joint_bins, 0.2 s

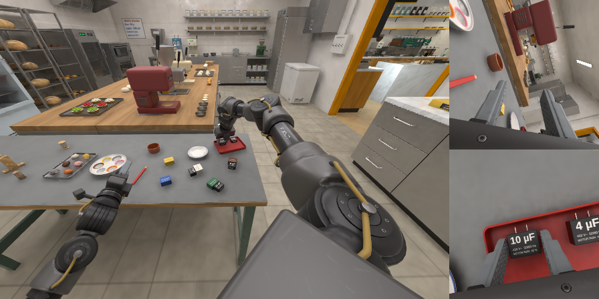R joints 98 47 -123 47 -52 11 -56, 674 -626 873, 36 -16 -92, -43 -90 -1, 44. L joints 49 6 -63 84 9 -25 -79, 693 -115 979, 78 -63 0, -32 -39 86, 46. Torso joints 679. Camera 111 -63 1391, 56 -58 -59, -72 -69 0

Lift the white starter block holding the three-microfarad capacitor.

136 129 128 132 121 127 128 120 128 128 128 129 128 128 128 106 128
